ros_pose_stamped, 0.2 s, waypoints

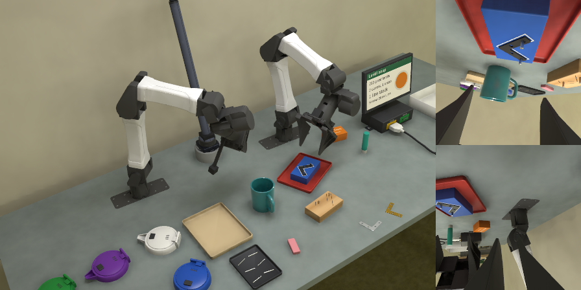R 235 15 166, -34 65 -68, -87 -50 -4, 19. L 285 255 107, 21 -73 -65, 95 30 -3, 75. Camera 1327 -578 1086, -74 34 -58, 47 88 -7
right_pose: {position: {x: 0.2348, y: 0.0151, z: 0.1657}, orientation: {x: -0.797, y: 0.452, z: 0.338, w: 0.216}}
right_gripper: {position: 0.0190}
left_pose: {position: {x: 0.2848, y: 0.2550, z: 0.1069}, orientation: {x: 0.530, y: 0.736, z: -0.260, w: 0.331}}
left_gripper: {position: 0.0746}

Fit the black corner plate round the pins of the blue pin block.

right_pose: {position: {x: 0.2346, y: 0.0150, z: 0.1652}, orientation: {x: -0.797, y: 0.453, z: 0.338, w: 0.214}}
left_pose: {position: {x: 0.2857, y: 0.2535, z: 0.1111}, orientation: {x: 0.541, y: 0.728, z: -0.265, w: 0.327}}
left_gripper: {position: 0.0745}
